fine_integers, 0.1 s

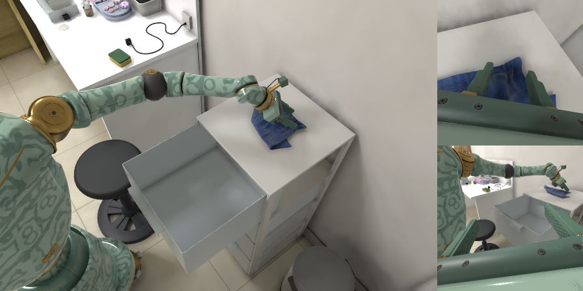R 449 -51 1057, -34 94 -8, 91 35 22, 110. L 643 679 918, 69 33 -64, 42 -91 -1, 56. Camera 716 -85 1738, -24 55 -80, 91 41 0
44874,-5137,105695,-8487,-15547,-10821,11000,64281,67891,91837,-26240,-5729,-12193,5580

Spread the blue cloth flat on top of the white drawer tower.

44876,-5131,105695,-8480,-15549,-10822,11000,64520,68030,90446,-26213,-5772,-12140,5580
